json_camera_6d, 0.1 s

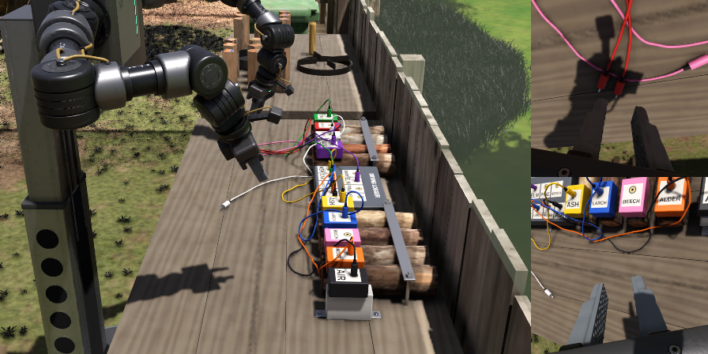R -14 -15 1370, 35 60 72, 30 65 -70, 27. L -37 -199 2170, -28 82 51, -46 35 -81, 27. Base. Camera 1701, 0 -91 -42
{"right": {"position": [-0.014, -0.015, 1.370], "rotation": [0.888, -0.457, -0.047, 0.299, 0.653, -0.696], "gripper": 0.027}, "left": {"position": [-0.037, -0.199, 2.170], "rotation": [0.843, 0.460, -0.280, -0.462, 0.350, -0.815], "gripper": 0.027}, "base": [0.000, 0.000, 0.000]}

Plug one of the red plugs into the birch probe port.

{"right": {"position": [-0.014, -0.016, 1.370], "rotation": [0.888, -0.457, -0.047, 0.299, 0.653, -0.696], "gripper": 0.027}, "left": {"position": [-0.046, -0.190, 2.183], "rotation": [0.841, 0.483, -0.242, -0.447, 0.371, -0.814], "gripper": 0.027}, "base": [0.000, 0.000, 0.000]}
